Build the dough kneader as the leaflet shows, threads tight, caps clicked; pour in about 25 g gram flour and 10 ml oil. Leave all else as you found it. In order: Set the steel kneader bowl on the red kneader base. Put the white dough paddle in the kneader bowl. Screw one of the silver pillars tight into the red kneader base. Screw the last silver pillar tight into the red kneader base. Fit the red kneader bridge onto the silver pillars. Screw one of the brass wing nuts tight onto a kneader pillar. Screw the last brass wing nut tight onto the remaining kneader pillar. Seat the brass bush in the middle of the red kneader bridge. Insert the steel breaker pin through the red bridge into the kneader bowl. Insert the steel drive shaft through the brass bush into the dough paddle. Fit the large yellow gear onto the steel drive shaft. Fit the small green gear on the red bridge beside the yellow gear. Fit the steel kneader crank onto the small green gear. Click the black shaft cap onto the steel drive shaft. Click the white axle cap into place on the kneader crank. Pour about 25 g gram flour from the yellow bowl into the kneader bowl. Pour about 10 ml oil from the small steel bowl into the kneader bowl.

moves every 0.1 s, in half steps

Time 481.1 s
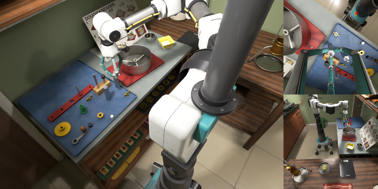C552 R455680431500600500440500420018t500486699i513508699m485509699e544597453

R566410582500472500500t500515496i481488492m520488492
R573414592500470500500t500515495i480488491m521487491e588466500
R577424597500468500500e590472493
R581438603499468498500e586476492
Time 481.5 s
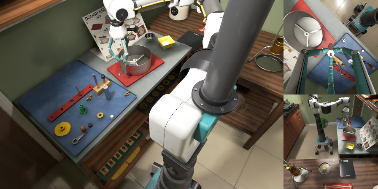C552 R466666446499600499454499411018t500486699i513508699m486509699e558591453

R586456605501468497500
R589470608502470499500
R591484608502470499500
R591490610502470499500
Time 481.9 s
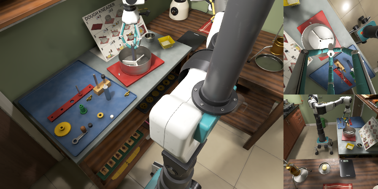C552 R481660465499600499471499404018t500486699i513508699m486509699e572590451

R591494610502468499500
R591496610502468499500
R591500608502470499500e543502484
R587502603502472499500
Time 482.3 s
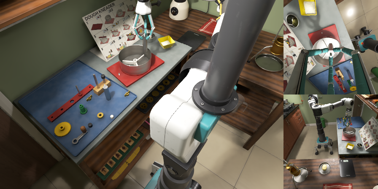C552 R496660484500600499488499401018t500486699i513508699m486509699e581591449

R574520588502472499500
R553550563502474499500
R532574536502476499500
R515580514502478499500
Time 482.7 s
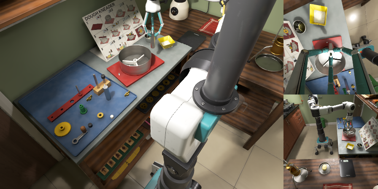C552 R506667496500600499503499400018t500486699i513508699m486509699e585593448

R500564500502482499500
R489540493500488500500
R484518490
R489508493
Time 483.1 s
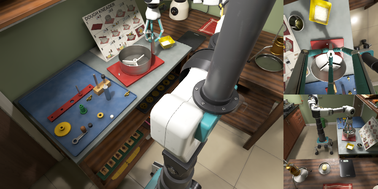C552 R506676497500600499511499401018t500486699i513508699m486509699e584595448

R496504493
R501502496
R501500496
hold
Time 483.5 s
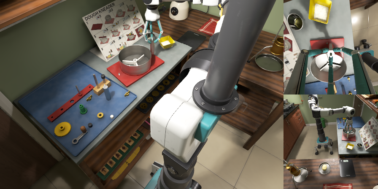C552 R505678496500600499512499401018t500486699i513508699m486509699e583595448

hold
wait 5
R496502508501498502500e489514506
R490510516
R487516525
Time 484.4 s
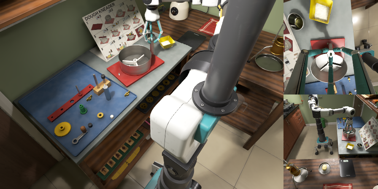C552 R505678497500600499512499401018t500486699i513508699m486509699e582597448

R485514526499500503500
R490512516
R495510506
R499506498
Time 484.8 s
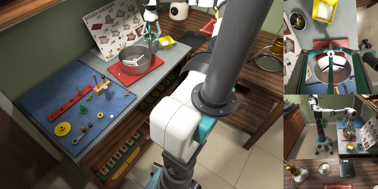C552 R502681501498600498512499401018t500486699i513508699m486509699e579598449

R501504497502500499500
R501504496
R501506496
R499504496
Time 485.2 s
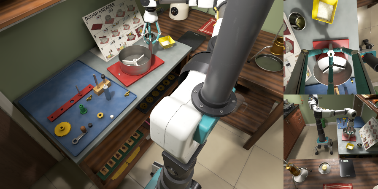C552 R502683501499600499512499401018t500486699i513508699m486509699e579598450

hold
hold
hold
hold
R503502497498500501500t499522492i472482486m530482485
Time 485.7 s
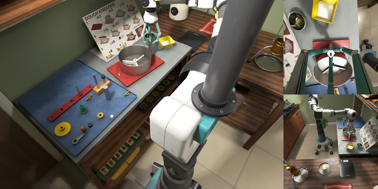C552 R502684501499600499512499401018t500486699i513508699m486509699e579598450

R503506497t499524490i468480483m533480482
R503506497t499525490m534480482
R501504496500508500500m533480483
R503500495500548500500m533479483
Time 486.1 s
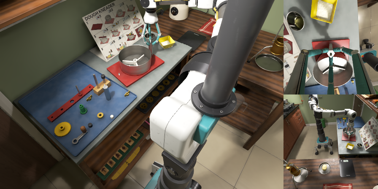C552 R502685501498600498510498401017t500486699i513507699m486509699e579599450

R503500495500596500500i467481483
R502500493500632500500
R502500493499648498500e500500500
R500500494500652500500
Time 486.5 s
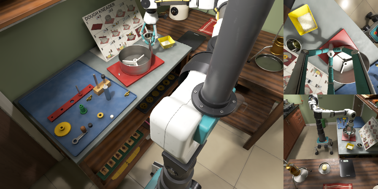C552 R503685501498600500442499418017t500486699i513507699m486509699e580599449

R500500494498652501500
R500500492500652500500
R498500494498652501500e498498501
R496500495500654500500
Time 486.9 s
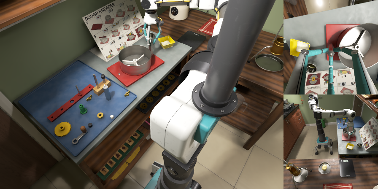C552 R503685501498600501400498492017t500486699i513507699m486509699e580599449

R496500495500652500500
R496500495500652500500
R497500497500652500500
R495500497500652500500e489502504
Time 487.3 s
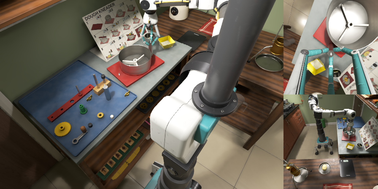C552 R502685500500600502430499571017t500486699i513507699m486509698e580599449

R495500497500652500500
R496500499500652500500
R496500499500654500500
R498500501500654500500e487500504
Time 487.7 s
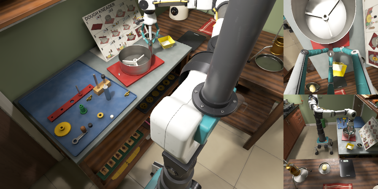C552 R502685501501600501509499600017t500486699i513507699m486508699e578600450

R498500501500652500500
R498500501500652500500
R501500502500652500500
R501500502500652500500e492504502
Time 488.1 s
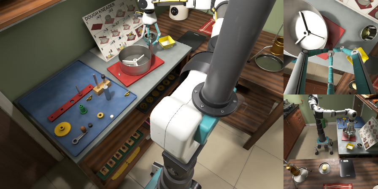C552 R502685501502600499582499557017t500486699i512507699m486508699e577600450

R501500502500644500500
R502500499502604499500
R502500499502558499500
hold
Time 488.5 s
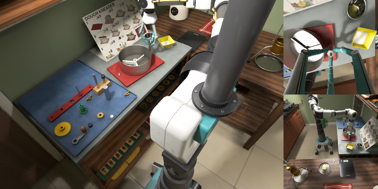C552 R502685501501600499600499504017t500486699i512507699m486508699e577600450

hold
hold
hold
R501500496501500502500t500512496i483490493m517489493
R502500493501500504500t500501500i500500501m500500501
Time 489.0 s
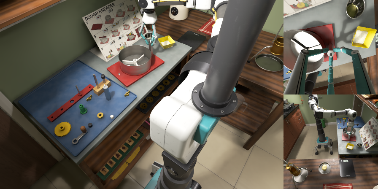C552 R502685501501600499600499503018t500486699i513508699m486509699e577600450

Rt500499500i501500500m499500500
R503500495501490502500t500499500i501501500m499501500
R503502495500450500500t500498499i501501499m498501499
R501500496502404499500t500498500m498501500e500494500
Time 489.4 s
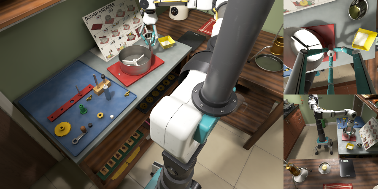C552 R502685501500600499600500510023t500483699i515509699m484510699e578600450

R501498496503368501500t500493500i505503500m495502500
R501494497501352502500t500492501m497502501
R501494497500348500500t500495501
R499496498500348500500t500499500m499500500
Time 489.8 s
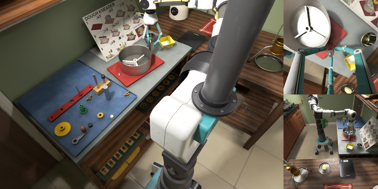C552 R502685501500600500555500584035t500475700i520512699m480512700e579599450

R499498496500348500500t500501500i501500500
R499496496500348500500e494500502
R501496496500348500500
R501496496500348500500
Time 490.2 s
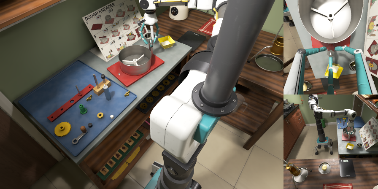C552 R502685501500600500471500596035t500476699i521512699m479512699e578599450

R499496496501348502500e500496500
R501496497501348502500
R501496497500348500500
R501498496500348500500
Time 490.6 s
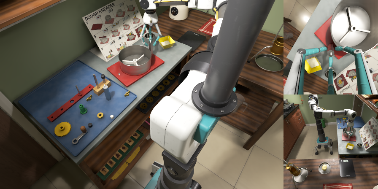C552 R502685501500600500413500549035t500476699i521512699m479512699e579599450

R499498496500348500500
R499498496500348500500e494498502
R501496497500348500500
R501496497501346502500
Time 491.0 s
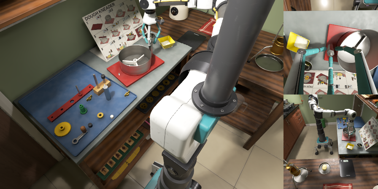C552 R502685501500600499411500455035t500476699i521512699m479512699e578599450

R501498497501346502500
R501498497501348502500
R501496496502348499500e498496501
R499496496502348499500
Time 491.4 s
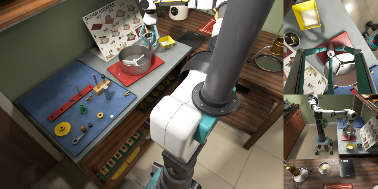C552 R502686501500600499467499406035t500476699i521512699m479512699e578599450

R499496496502348499500
R499498496500356500500
R501498497501396502500
hold
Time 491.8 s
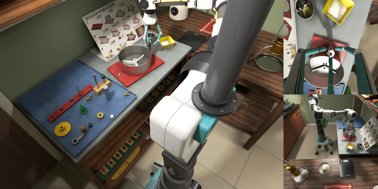C552 R502686501500600500549500413035t500476699i521512699m479512699e578599450

R501496497500480500500
hold
hold
hold
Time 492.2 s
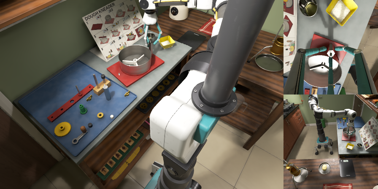C552 R502685501500600499553500415035t500476699i521512699m479512699e578599450

Rt500506500i496498500m504498500
Rt500511500i491495500m509495500
Rt500511500i490494500m510495500
Rt500504499i495497499m505497499
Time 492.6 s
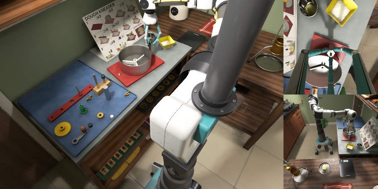C552 R502685501500600500553500415020t500484700i515509700m485508700e578599450

Rt500512495i484491493m515491493
R501498496t500522490i472484486m527484486
Rt500526489i468482484m532482484
Ri469482484
R501496496500526500500
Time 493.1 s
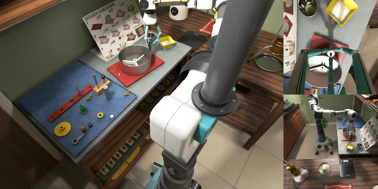C552 R502686501500600499553499415017t500486698i513508699m487508699e578599450

R501496496500572500500t500524490
R501496496500616500500e498496501
R501496496500642500500
R501496496500650500500
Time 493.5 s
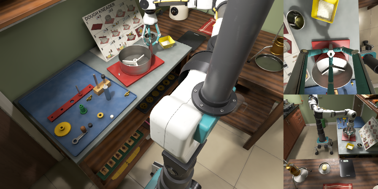C552 R502686501500600499503499400017t500486698i513508699m487508699e578599450

R501496496500652500500
R501496496500652500500
R501496496500652500500e498502501
R499496496499652498500m530481484
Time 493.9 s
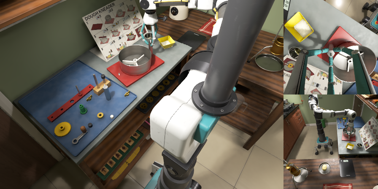C552 R502686501499600499426499433017t500486698i513508699m487508699e579600450

R499496496499652498500
R499496496499652498500e494498502
R499496496502652499500
R499496496502652499500
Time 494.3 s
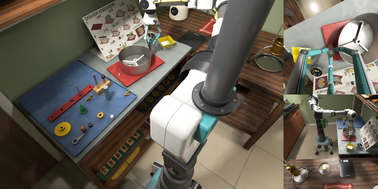C552 R502686501500600499401500513017t500486698i513507699m487507698e578599450

R499496496500652500500
R499496496500654500500
R499496498500654500500e496498501
R499496498500652500500
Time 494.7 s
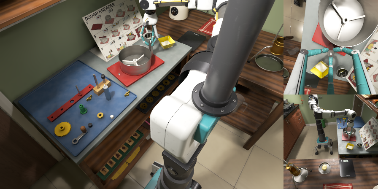C552 R502686501500600500447500585017t500485698i513507699m487507698e578600450

R499496498500652500500
R499496498500652500500
R501496497500652500500
R499496498500652500500e498498501
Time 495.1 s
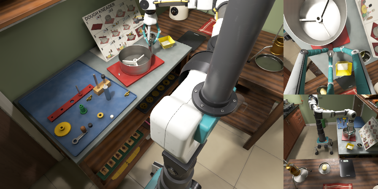C552 R502686501500600500520500598017t500485698i513507698m487507698e578600450

R501496497500652500500
R501496497500654500500
R501496496500654500500
R501496496500628500500
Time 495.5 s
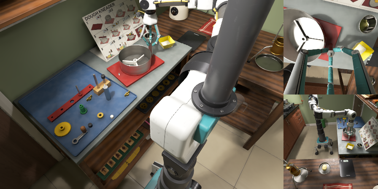C552 R502686501500600500593501538017t500485698i513507698m487507698e579600450

R501496496500580500500
hold
hold
hold
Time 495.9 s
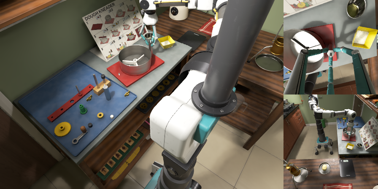C552 R502686501499600500600501504017t500486698i513508699m487507698e579600450

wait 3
R501494496
hold
hold
Rt500512496i484491494m516490494
Rt500501500i500500501m500500501
Rt500499500i501500500m499500500
Rt500499500i501501500m499501500
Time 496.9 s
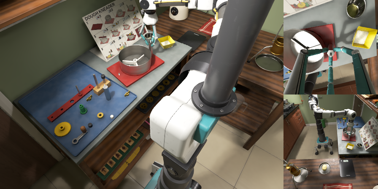C552 R502686501499600500600501504020t500484699i515508700m486508699e579600450

Rt500499499i501501499m499501499
Rt500498499i501501499m498501499
Rt500494500i504502500m496502500
Rt500495501i504502501m496503501
Ri503502501m497502501
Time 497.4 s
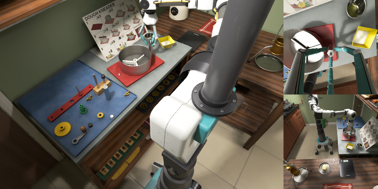C552 R502686501499600500600501504031t500478699i519511699m481511699e579600450

Rt500499501
Ri501501500
Rt500499500
R501496496500474500500
R501496496500428500500e496492501
R501496496500384500500
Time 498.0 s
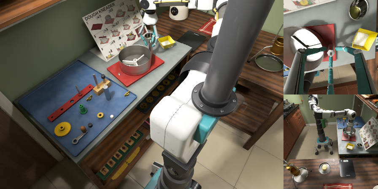C552 R502686501500600500599501517034t500476699i521512700m480511699e579600450

R499496498500360500500
R499496498500350500500
R499498498500348500500
R501498497501348502500
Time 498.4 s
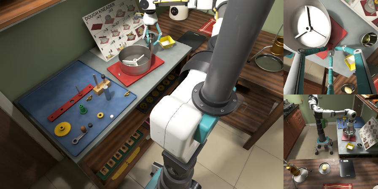C552 R502686501500600499554501584034t500476699i521512700m480511699e578599450

R501496496501348502500e500498500
R501496496501348502500
R501496496502348499500
R499496496502348499500
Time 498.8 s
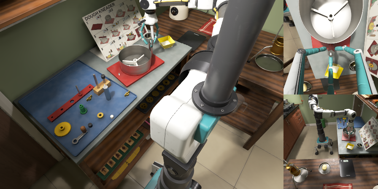C552 R502686501500600499482500598034t500476699i521512700m480511699e579599450

R499498498500348500500e494498502
R501496497500348500500
R501496497500348500500
R501496496500348500500
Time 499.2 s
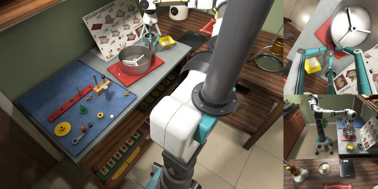C552 R502686501500600500408500539034t500476699i521512700m480511699e579599450

R501498496500348500500
R501498496500346500500e496498501
R499498498500346500500
R499496498501348502500
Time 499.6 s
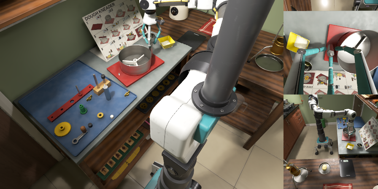C552 R502686501500600500411500455034t500476699i521512700m480511699e578599450

R499496496501348502500
R501496496501348502500
R501496496502348499500e498498501
R501496496502348499500
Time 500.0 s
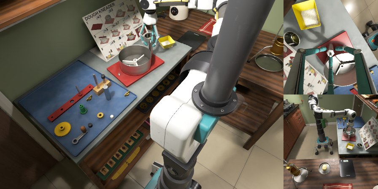C552 R502686501500600499477499403034t500476699i521512700m480511699e579599450

R499498498502348499500
R499496498500374500500
R501498497500420500500
hold
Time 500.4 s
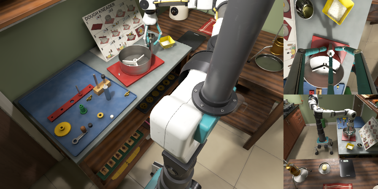C552 R502686501500600500549500413034t500476699i521512700m480511699e578599450

hold
hold
hold
R499496496500500500500t500502500i497498500m502499500
Rt500508500i492496500m507496500
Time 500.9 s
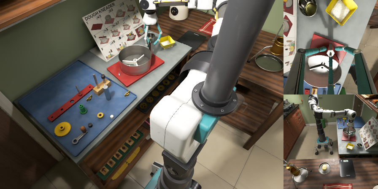C552 R502686501500600500553500415033t500476699i520512700m481511699e578599450

Rt500511500i490494500m510494500
Rt500502500i496498499m503498499
Rt500510496i486491494m513493495
Rt500518492i476486488m523487489
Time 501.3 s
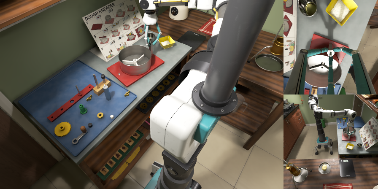C552 R502686501500600500553500415019t500484699i514508699m487507699e578599450

R501496497500508500500
R501496497500548500500
R501496496500596500500t500516495e498498501
R501496496500632500500i477487490
